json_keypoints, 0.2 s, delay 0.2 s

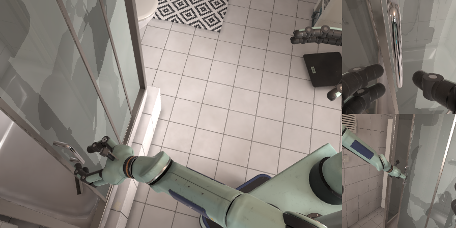R 340 -61 1416, 18 98 -11, 98 -17 6, 152, tips 0 -92 177, 15 90 178, -15 90 178. L 499 570 1180, 64 55 -53, 65 -76 1, 39, tips 0 31 176, 15 -31 177, -15 -31 178. Camera 130 496 2107, 36 -21 -91, -51 -86 0
{"right": {"points": [318.5, -178.6, 1429.2, 255.2, -46.4, 1411.0, 424.6, -76.1, 1421.7], "thumb": [0.0, -91.8, 176.7], "index": [15.2, 90.1, 178.2], "middle": [-15.2, 90.1, 178.2]}, "left": {"points": [421.1, 504.3, 1243.8, 517.9, 547.5, 1180.1, 479.2, 592.7, 1179.7], "thumb": [0.0, 30.9, 176.3], "index": [15.2, -31.0, 177.3], "middle": [-15.2, -31.3, 177.9]}}

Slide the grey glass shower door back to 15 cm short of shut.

{"right": {"points": [318.2, -179.0, 1429.0, 255.0, -46.7, 1410.8, 424.4, -76.5, 1421.5]}, "left": {"points": [382.1, 470.8, 1276.8, 489.3, 501.5, 1213.0, 429.5, 571.5, 1212.6], "thumb": [0.0, 48.7, 176.2], "index": [15.2, -47.6, 177.7], "middle": [-15.2, -50.2, 178.0]}}
